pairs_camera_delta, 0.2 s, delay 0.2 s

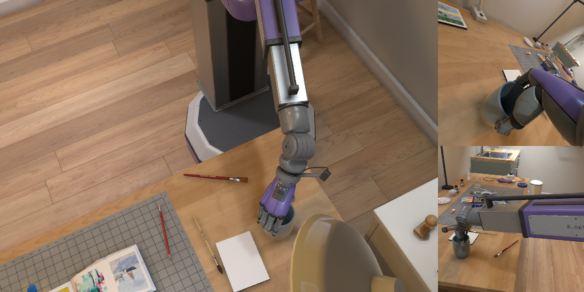R 167 195 1331, 5 51 86, -48 77 -43, 78, tips 15 0 122, 21 96 121, 4 91 123, -12 90 120, -28 90 104. Camera 1337, -4 -51 -86

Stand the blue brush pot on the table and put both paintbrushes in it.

position x=-1 y=-2 z=-5 rotation rx=+0.0 ry=+0.0 rz=+0.0 grip=-17 thumb thumb_x=+3 thumb_y=+42 thumb_z=-7 index index_x=-1 index_y=-20 index_z=+2 middle middle_x=+0 middle_y=-10 middle_z=-1 ring ring_x=+0 ring_y=+0 ring_z=+0 little little_x=+0 little_y=-1 little_z=+0
